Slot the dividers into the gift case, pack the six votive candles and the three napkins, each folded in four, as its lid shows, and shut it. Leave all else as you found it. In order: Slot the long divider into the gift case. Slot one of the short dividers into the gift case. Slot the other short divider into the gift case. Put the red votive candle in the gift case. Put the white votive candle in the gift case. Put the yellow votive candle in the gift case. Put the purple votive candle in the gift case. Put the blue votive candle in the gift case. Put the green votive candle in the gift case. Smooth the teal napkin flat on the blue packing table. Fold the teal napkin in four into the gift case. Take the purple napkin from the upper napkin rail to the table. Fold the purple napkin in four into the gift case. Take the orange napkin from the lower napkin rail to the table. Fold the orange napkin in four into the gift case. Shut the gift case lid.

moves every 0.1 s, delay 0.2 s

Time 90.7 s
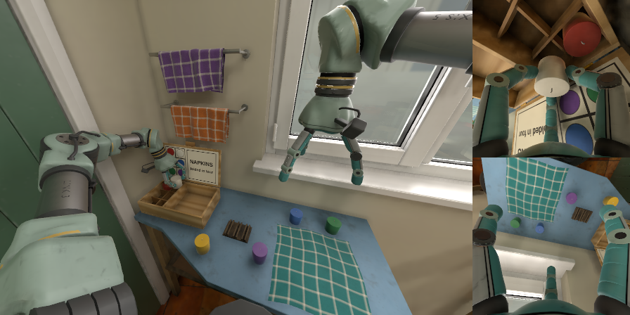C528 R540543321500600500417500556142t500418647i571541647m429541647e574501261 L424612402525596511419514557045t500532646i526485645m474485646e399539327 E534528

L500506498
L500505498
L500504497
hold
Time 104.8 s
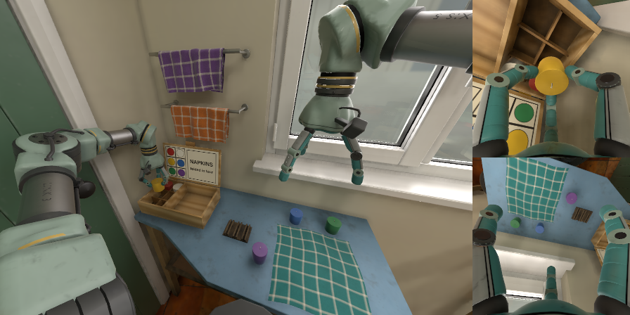C528 R540542321500600500417500556142t500418647i571541647m429541647e574501261 L407606392495600503428499431044t500531646i526485646m474485646e394537322 E534528

hold
L500499497
L500500497
L500503497501500501500
L500506498
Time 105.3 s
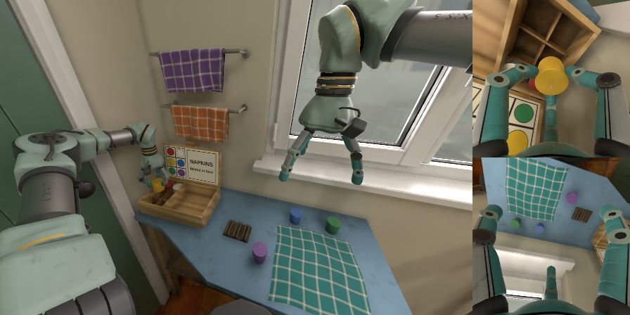C528 R540542321500600500417500556142t500418647i571541647m429541647e574501261 L406607392495600503428499431044t500531646i526486646m475485646e394537322 E534528

L500510498
L500511498
L500512498
L500511498
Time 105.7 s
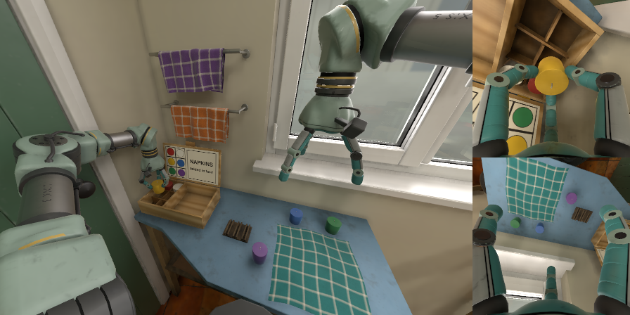C528 R540542321500600500417500556142t500418647i571541647m429541647e574501261 L406609392494600503428498431044t500531646i526486646m475485646e394538322 E534528

L500510498
L500508497
L500506497i489506497
L500505497
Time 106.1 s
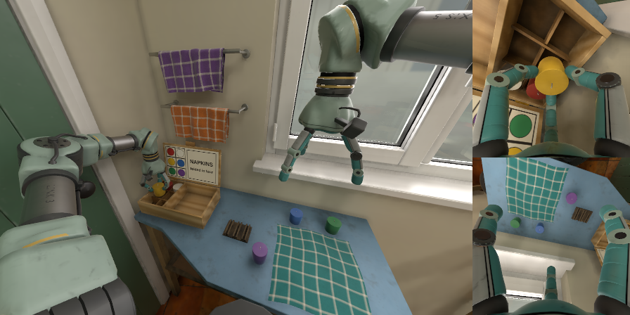C528 R540542321500600500417500556142t500418647i571541647m429541647e574501261 L406613392494600504428498431044t500531646i526486646m475485646e394540322 E534528

L500503498
L500502498
hold
hold
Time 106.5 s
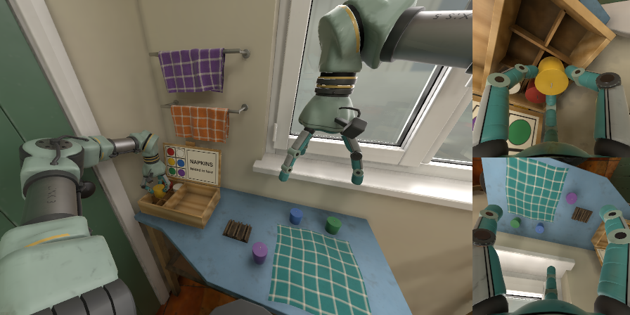C528 R540542321500600500417500556142t500418647i571541647m429541647e574501261 L406616392494600504428498431044t500531646i526485646m475485646e394541322 E534528

hold
Lt500492497i490506496m510506496
Lt500493498i491505497m508505497
Lt500495499i494503498m506503498
Lt500498499i498501499m502501499
Lt500501500i501500500m499500500
Lt500502500i502499500m498499500
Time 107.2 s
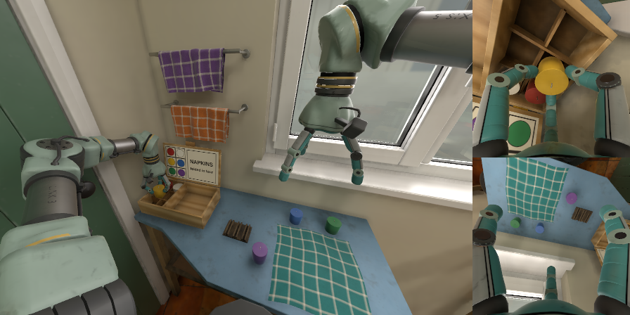C528 R540542321500600500417500556142t500418647i571541647m429541647e574501261 L406616392494600504428499431045t500532646i527485646m474485646e394541322 E534528

Lt500502500i502499500m498499500
hold
Lt500502500i503498500m498499500
Lm497498500
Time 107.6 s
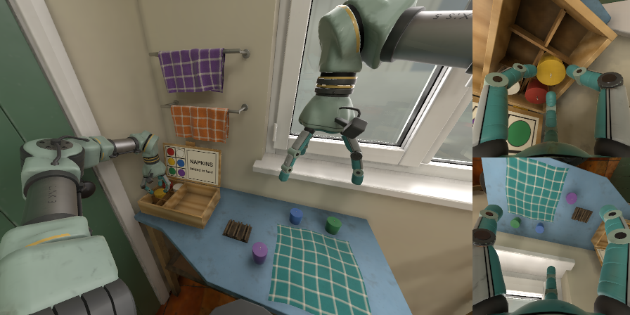C528 R540542321500600500417500556142t500418647i571541647m429541647e574501261 L406616392495600504428499431050t500534646i529484646m472484646e394541322 E534528

hold
Lt500501501m498499501
hold
hold
L501496497
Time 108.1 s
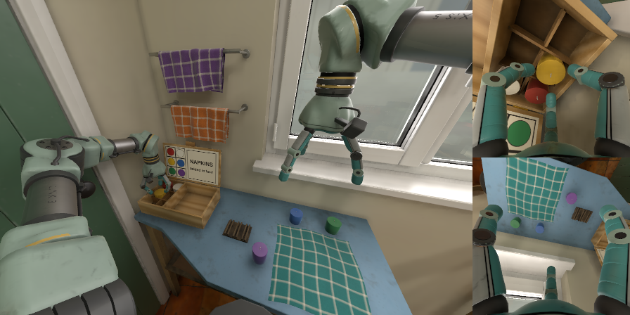C528 R540542321500600500417500556142t500418647i571541647m429541647e574501261 L406616392494600504428499431056t500536647i531482646m469482647e394541322 E534528

L501494497
L501489497
L501486496t500501500i501499500m499500500e500498500
L505482492500502500500e497498497
L510481487499504500500t500502500i501499500m499499500
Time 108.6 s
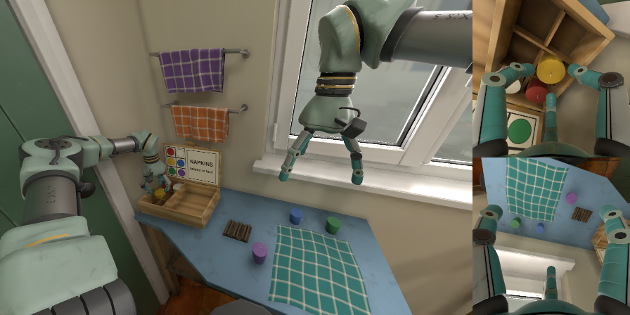C528 R540542321500600500417500556142t500418647i571541647m429541647e574501261 L406614392494600504428499431056t500536647i531482646m469482647e394540322 E534528

L518483478499508499500
L525485469499512499500i501499500m499499500
L534489459498517498500
L540492452498520498500t500501500i501499500m499499500
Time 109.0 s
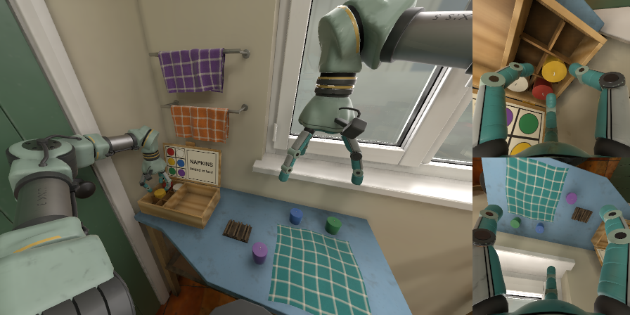C528 R540543321500600500417500556142t500418647i571541647m429541647e574501261 L411609387495600503423498436059t500538647i532481646m468481647e390540319 E534528

L545495447497523498500e484527487
L547496445498524498500i501500500e487534490
L548497445498524498500e492532494
L548497446498524498500e496516497
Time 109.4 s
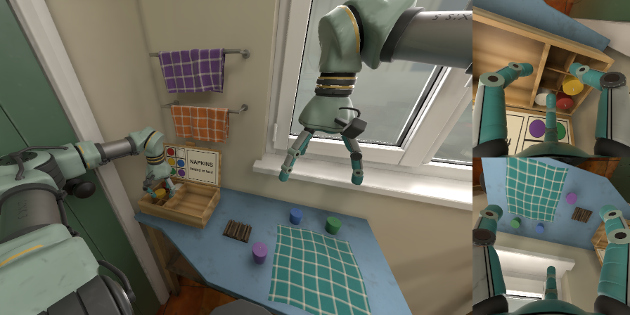C528 R540543321500600500417500556142t500418647i571541647m429541647e574501261 L424608373498600502411499455061t500539647i533480646m467480647e384548314 E534528

L549499448498524498500e503491502
L551500449498525499500
L553502451499525499500
L555503452499525499500
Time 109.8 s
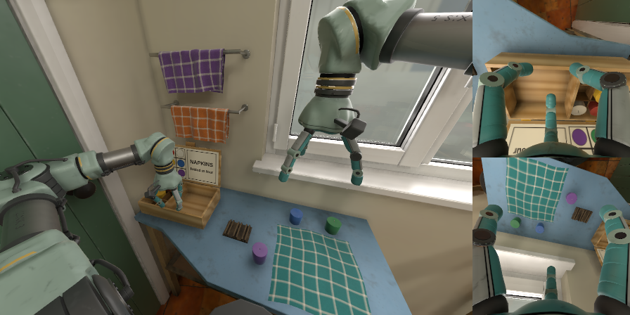C528 R540543321500600500417500556142t500418647i571541647m429541647e574501261 L439607357499600501402500479062t500539647i534481646m467480647e384549313 E534528

L557504453499525499500
L557505453499525499500
L558505453499525499500
L557505454499525498500
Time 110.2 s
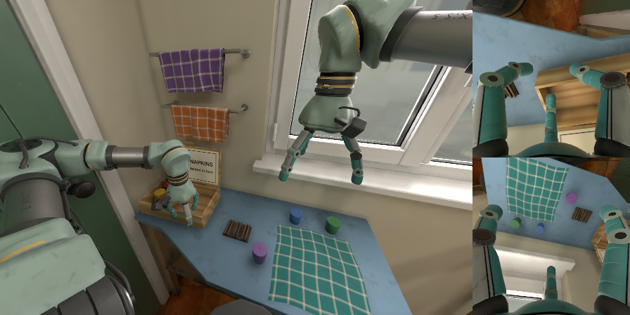C528 R539542321500600500417500556142t500418647i571541647m429541647e574501261 L456609343499600501400499506062t500539647i534481646m467480647e392535319 E534528

L553504457499523498500
L547504461499521498500
L537503469499516499500
L527502477499512499500
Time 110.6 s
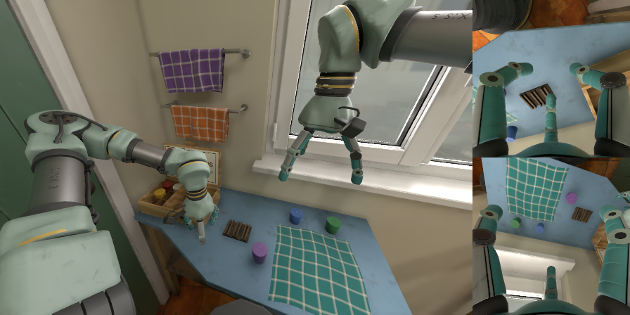C528 R539542321500600500417500556142t500418647i571541647m429541647e574500261 L470610331499600501404499528062t500539647i534481646m467480647e403526326 E534528

L516501486
L508500493
hold
hold
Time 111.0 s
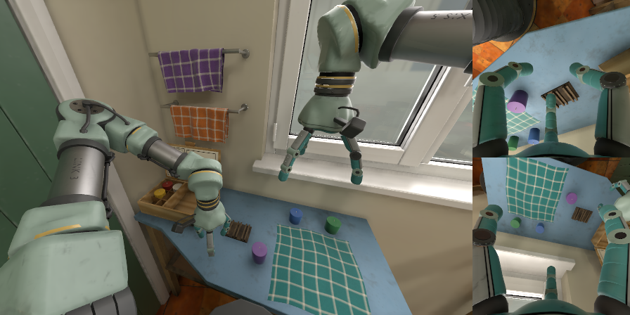C528 R539542321500600500417500556142t500418647i571541647m429541647e573500261 L478611324500600500408500540062t500539647i534481646m467480647e415521331 E534528

hold
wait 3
L501499500
hold
hold
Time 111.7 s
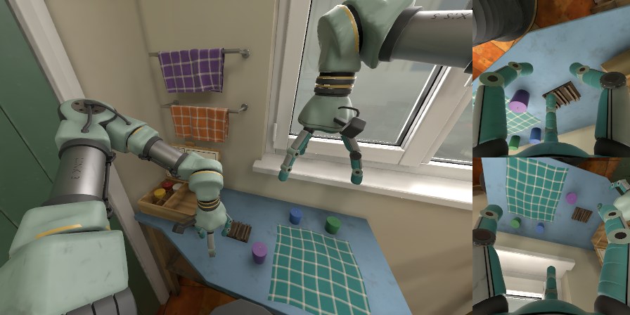C528 R539542321500600500417500556142t500418647i571541647m429541647e573500261 L479611324500600500409500540062t500539647i534481646m467480647e416521331 E534528

hold
hold
B500500496
B500500484
B500500466
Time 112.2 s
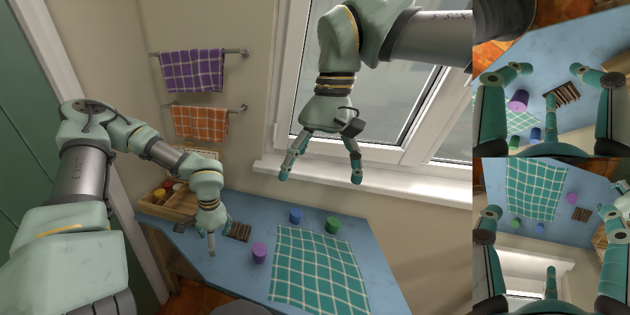C528 R539542321500600500417500556142t500418647i571541647m429541647e573500261 L479611325500600500409500540062t500539647i534481646m467480647e416521331 E534528

B500500449
B500500437
B500500430
B500500430
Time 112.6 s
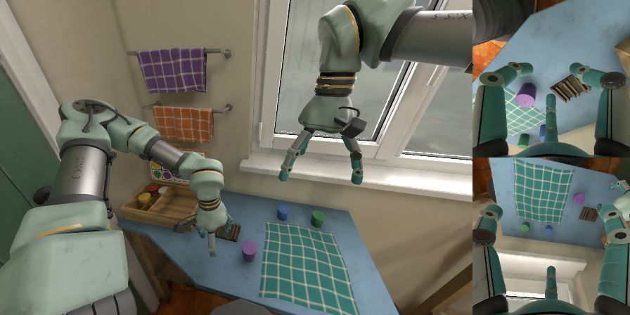C528 R540542321500600500417500556142t500418647i571541647m429541647e573500263 L479611325500600500409500540062t500539647i534481646m467480647e414521329 E534528

B500500435
B500500446
B500500461
B500500479
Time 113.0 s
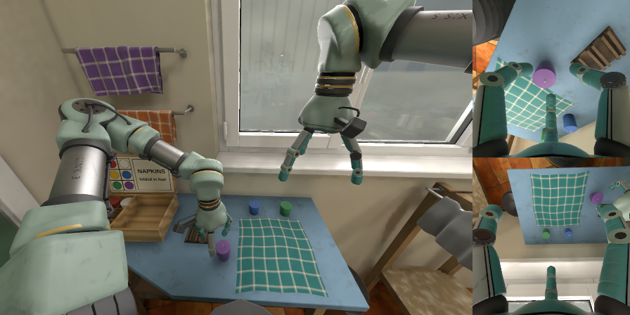C528 R539542321500600500417500556142t500418647i571541647m429541647e573500261 L479611325500600500409500540062t500539647i534481646m467480647e416521331 E534528

hold
hold
hold
hold
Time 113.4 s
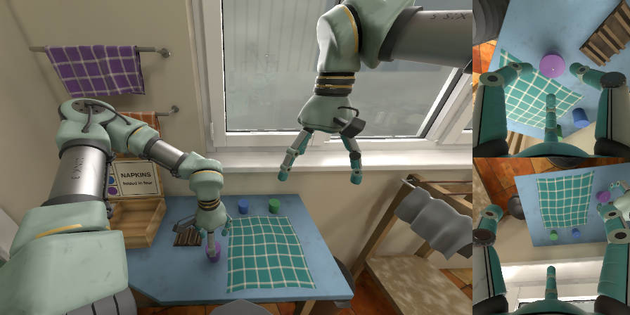C528 R539542321500600500417500556142t500418647i571541647m429541647e573500261 L479611325500600500409500540062t500539647i534481646m467480647e416521331 E534528

hold
L500501498
R500499498 L500503498
L499507498
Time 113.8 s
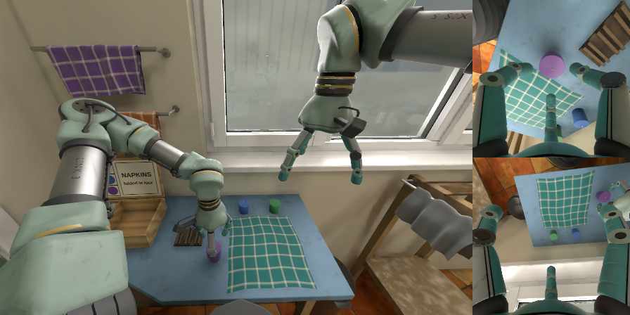C528 R539542321500600500417500556142t500418647i571541647m429541647e573500261 L479611325500600500409500540062t500539647i534481646m467480647e416521331 E534528

L500510498
L500512498
L500513498
L500513498
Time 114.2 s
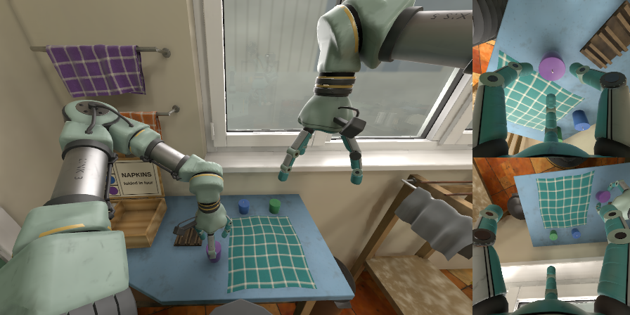C528 R539542321500600500417500556142t500418647i571541647m429541647e573500261 L479614324500600500409500540062t500539647i534481646m467480647e417522332 E534528

L500513498
L500514498
L500513499
L500511499
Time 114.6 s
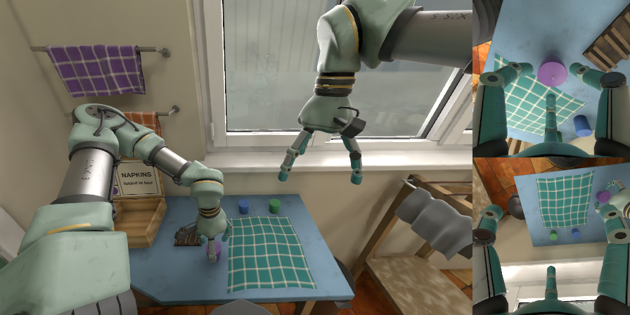C528 R539542321500600500417500556142t500418647i571541647m429541647e573500261 L479618324500600500409500540062t500539647i534481646m467480647e418525334 E534528

L500508499
L500505499
hold
hold
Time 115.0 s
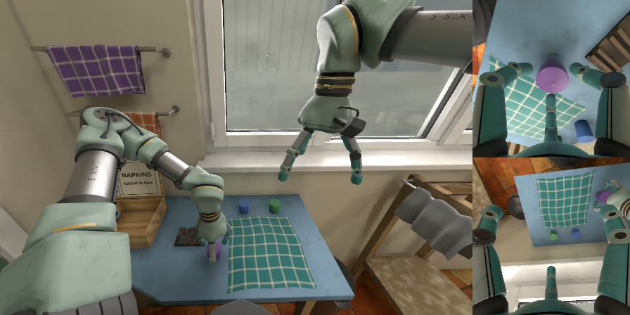C528 R539542321500600500417500556142t500418647i571541647m429541647e573500261 L479622324500600500409500540062t500539647i534481646m467480647e419527335 E534528

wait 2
Lt500497499i497501499m503502499
Lt500493498i493504498m508505498
Lt500499500i499500500m501501500
Lt500497500i496502500m504503500
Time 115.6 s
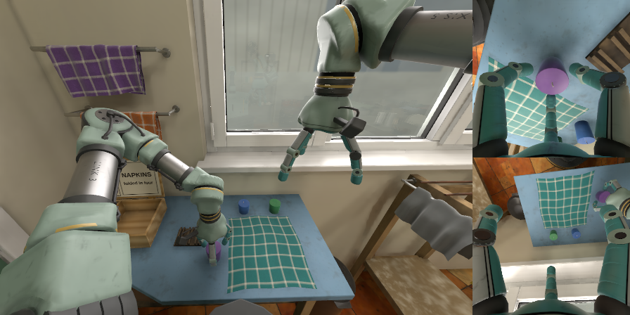C528 R539542321500600500417500556142t500418647i571541647m429541647e573500261 L479623324500600500409500540058t500537646i532481646m468481646e420527335 E534528

Lt500500501i500500501m499500501
Lt500496499i496503499m504503499
Lt500498501i499501501m501500501
Lt500498500i498501500m503502500
Lt500494499i493504499m508504498
Lt500490497i488507496m512507495
Lm512507495
Lt500491497
